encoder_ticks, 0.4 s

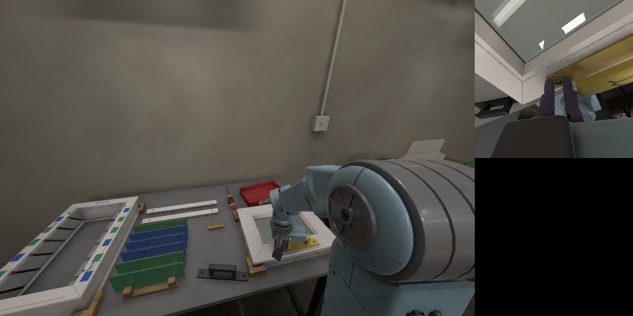R joints 6 2 -4 132 -14 53 -5, 371 -53 62, 1 0 -100, -33 -94 0, 13. Torso joints 354. Camera 31 165 557, 90 -20 -40, -22 -98 0
2117,2070,2005,3546,1892,2653,1992,13,354

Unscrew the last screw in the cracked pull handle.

2103,2077,1985,3538,1888,2658,2508,13,354
